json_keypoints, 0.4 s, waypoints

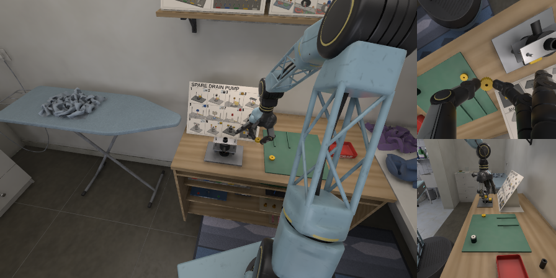R 632 -220 941, 0 1 -100, 81 59 0, 23, tips 0 -24 175, 30 107 171, 0 22 178, -30 96 176. Camera 19 184 1638, 68 -17 -71, -24 -97 0
{"arm": {"points": [632.2, -220.8, 1061.0, 614.4, -232.5, 941.0, 649.2, -207.3, 941.1], "thumb": [0.0, -24.0, 175.1], "index": [30.3, 107.5, 170.7], "middle": [0.0, 22.3, 178.0], "ring": [-30.3, 95.8, 175.8]}}

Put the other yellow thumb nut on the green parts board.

{"arm": {"points": [606.3, -302.1, 1017.5, 596.1, -311.5, 897.5, 615.8, -292.1, 897.5], "thumb": [0.0, -10.3, 170.1], "index": [30.3, 107.7, 170.5], "middle": [0.0, -1.2, 168.5], "ring": [-30.3, 95.0, 176.2]}}
